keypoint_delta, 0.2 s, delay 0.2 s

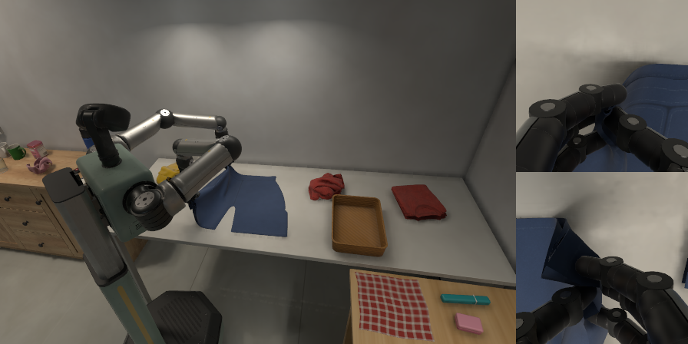R -407 955 1134, -11 99 2, -97 -11 20, 1, tips 0 -13 142, 23 -10 141, 0 5 148, -23 -8 142. L -256 1005 1503, -1 99 10, 98 3 -20, 1, tips 0 10 144, 23 9 142, 0 -9 148, -23 -1 144. Base. Camera 1108, -4 58 81, 100 7 0

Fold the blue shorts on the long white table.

R538472486485498504494498502t500516492i500499500m500483492r500497498 L522485485489499511498498509t500480490i500502499m500517493r500508496 B500500500
